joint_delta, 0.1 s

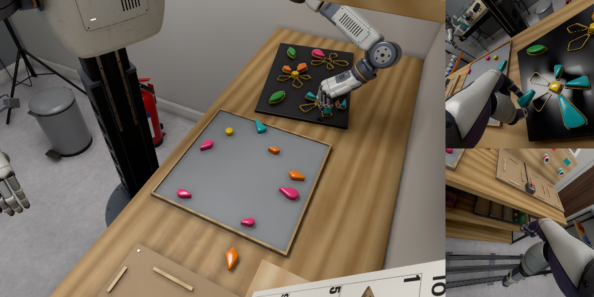R joints 80 125 -146 141 -15 -27 75, 190 -370 85, 0 0 -100, 100 0 0, 96, tips 15 -12 123, 21 106 124, 4 106 125, -13 107 122, -28 104 102. L joints 48 61 -65 60 106 -97 -138, 425 484 61, 0 -1 -100, 66 75 -1, 12, tips 15 -28 124, 15 -64 126, 6 -45 62, -10 -43 56, -22 -42 51. Torso joints 782. Base. Camera 876 -247 724, -56 40 -73, 60 80 -2

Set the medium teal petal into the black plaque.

R500500500500500501500500 L501495488478464482428488t501490498i501509498m500500500r500499500l501501500 B500500500
